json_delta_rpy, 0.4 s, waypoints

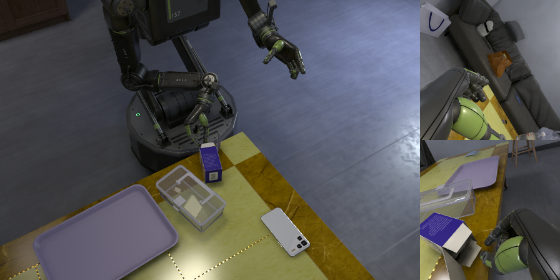R 394 -125 490, 77 -12 -63, -15 -99 0, 0, tips 15 36 124, 16 59 125, 7 43 74, -10 40 66, -21 39 59. L 499 114 805, 72 -69 -3, -68 -71 19, 86, tips 15 12 123, 18 -105 124, 4 -74 119, -13 -82 121, -27 -93 107. Camera 1262 -627 1657, -56 34 -76, 53 85 0

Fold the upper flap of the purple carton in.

{"right": {"position": {"x": -0.1, "y": 0.1, "z": -0.1}, "grip": 0.01, "thumb": {"thumb_x": 0.1, "thumb_y": 0.1, "thumb_z": 0.0}, "index": {"index_x": 0.0, "index_y": 0.1, "index_z": 0.0}, "middle": {"middle_x": 0.0, "middle_y": 0.0, "middle_z": 0.1}, "ring": {"ring_x": -0.1, "ring_y": -0.1, "ring_z": 0.2}, "little": {"little_x": 0.3, "little_y": 0.0, "little_z": 0.1}}, "left": {"position": {"x": 0.0, "y": 0.1, "z": 0.0}, "rotation": {"roll": 0.1, "pitch": 0.0, "yaw": 0.0}, "grip": 0.75, "thumb": {"thumb_x": 0.0, "thumb_y": -0.1, "thumb_z": 0.0}, "index": {"index_x": -2.9, "index_y": -0.2, "index_z": -0.1}, "middle": {"middle_x": 2.8, "middle_y": 29.5, "middle_z": -44.3}, "ring": {"ring_x": 3.0, "ring_y": 42.5, "ring_z": -53.9}, "little": {"little_x": 5.7, "little_y": 53.4, "little_z": -46.1}}}
